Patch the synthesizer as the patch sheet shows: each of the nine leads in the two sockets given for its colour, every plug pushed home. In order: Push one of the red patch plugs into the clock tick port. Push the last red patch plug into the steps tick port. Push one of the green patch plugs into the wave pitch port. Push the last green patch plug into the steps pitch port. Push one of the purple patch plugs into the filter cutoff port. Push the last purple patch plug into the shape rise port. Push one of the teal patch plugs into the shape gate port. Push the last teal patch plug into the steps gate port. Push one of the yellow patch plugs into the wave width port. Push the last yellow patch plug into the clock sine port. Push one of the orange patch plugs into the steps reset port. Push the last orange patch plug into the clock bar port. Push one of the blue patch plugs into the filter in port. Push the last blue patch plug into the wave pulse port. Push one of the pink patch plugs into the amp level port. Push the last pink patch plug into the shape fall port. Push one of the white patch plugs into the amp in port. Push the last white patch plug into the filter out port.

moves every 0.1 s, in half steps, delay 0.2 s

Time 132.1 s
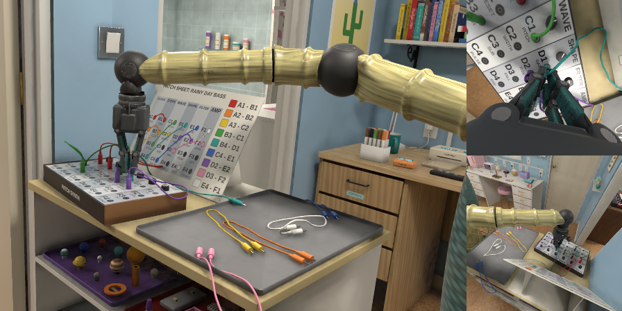C513 R445578536499600501600501504006e563511520

R499534499
R499540499
R497544500
R497504503499500499500
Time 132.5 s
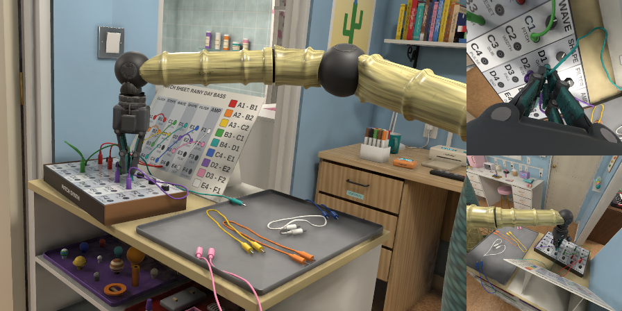C513 R445578535499600502600501504006e563511520

R497504500
R497504500497500500500
hold
hold
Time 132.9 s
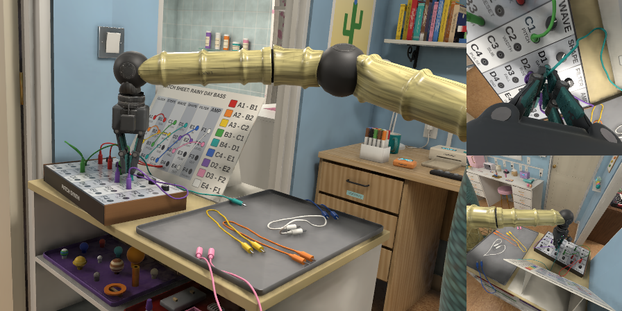C513 R444578536500600501600500504006e563511520

hold
R500500500500500500500
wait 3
R499500499500500500510
R499500499500500500506
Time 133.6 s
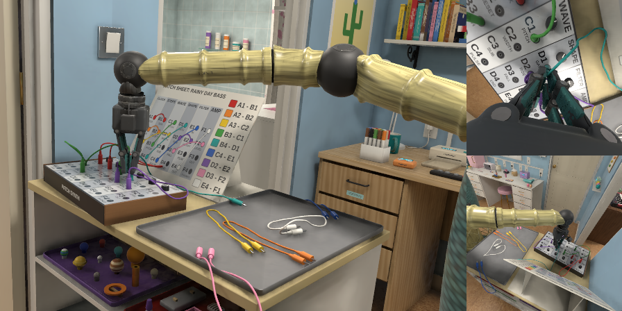C513 R445578536500600501600500504006e563511520

hold
R500500500
R500496500
R501470499497498500500
